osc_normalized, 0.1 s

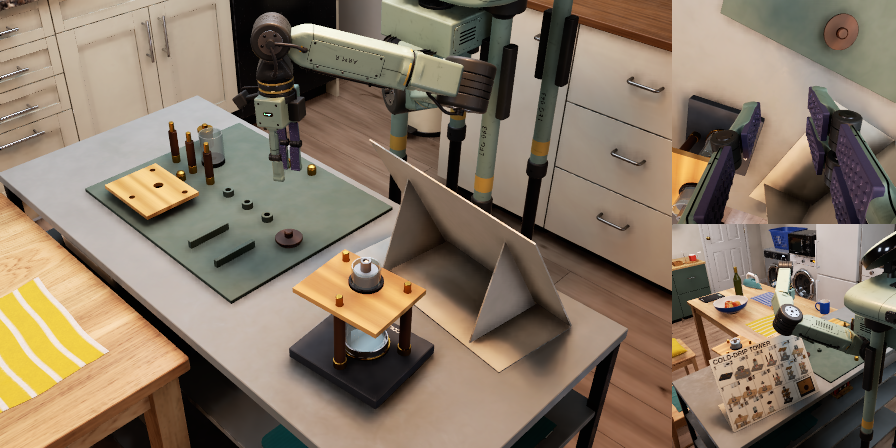R 673 85 1054, 3 9 -100, -90 -43 -6, 38. Base. Camera 1470 1071 1828, -56 -59 -58, -72 69 -1

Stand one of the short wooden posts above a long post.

[-0.032, -0.150, 0.003, 0.014, 0.008, -0.071, 0.37, 0.000, 0.000, 0.000]
